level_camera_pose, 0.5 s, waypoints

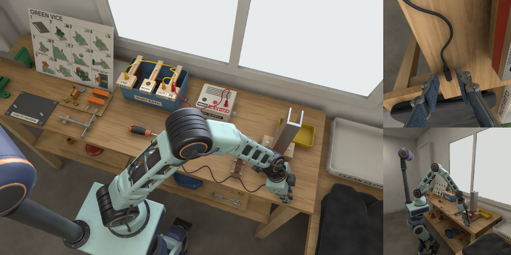R 346 1060 305, 42 90 -13, 30 -1 95, 34. Base. Camera 1091, -1 87 49, 100 1 0
R587765326542590487530499595034 B500500500

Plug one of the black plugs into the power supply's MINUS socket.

R587767326
